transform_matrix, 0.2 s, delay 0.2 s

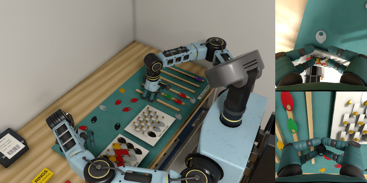R 440 -223 49, -2 -1 -100, 7 100 -1, 0, tips 19 -7 108, 19 7 108, -19 16 109, -19 -17 109. L 523 177 42, -38 -18 -91, 43 -90 0, 28, tips 19 22 109, 19 -22 109, -19 -22 109, -19 22 109. Base. Camera 6 647 1023, 37 -62 -69, -87 -50 -2
right matrix: -0.998 0.067 -0.022 0.440 0.067 0.998 -0.006 -0.223 0.021 -0.008 -1.000 0.049; gripper: 0.000; thumb: 0.019 -0.007 0.108; index: 0.019 0.007 0.108; middle: -0.019 0.016 0.109; ring: -0.019 -0.017 0.109
left matrix: 0.818 0.431 -0.380 0.523 0.392 -0.902 -0.180 0.177 -0.421 -0.002 -0.907 0.042; gripper: 0.028; thumb: 0.019 0.022 0.109; index: 0.019 -0.022 0.109; middle: -0.019 -0.022 0.109; ring: -0.019 0.022 0.109
base: 0.000 0.000 0.000

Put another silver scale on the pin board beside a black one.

right matrix: -0.995 0.093 -0.035 0.346 0.093 0.996 0.004 -0.163 0.036 0.001 -0.999 0.047; thumb: 0.019 -0.006 0.108; middle: -0.019 0.014 0.108; ring: -0.019 -0.014 0.108
left matrix: 0.817 0.431 -0.382 0.524 0.391 -0.902 -0.181 0.177 -0.423 -0.002 -0.906 0.040
